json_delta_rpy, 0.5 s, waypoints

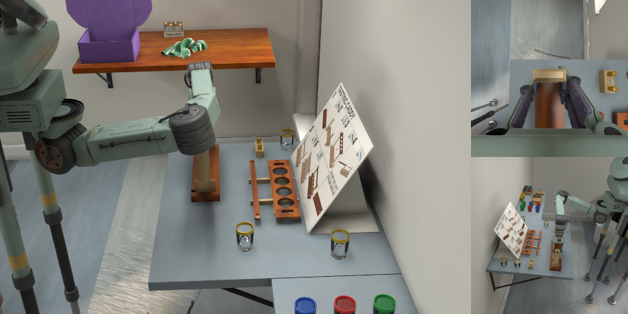R 569 390 128, 0 50 -87, 100 0 0, 31. Base. Camera 657 -1289 942, 0 87 -49, 100 -2 -2

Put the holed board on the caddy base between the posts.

{"arm": {"rotation": {"roll": 0.0, "pitch": -0.1, "yaw": 0.0}, "grip": 0.40}, "base": {"forward": -0.1, "left": -0.1, "turn_left": 0.0}}
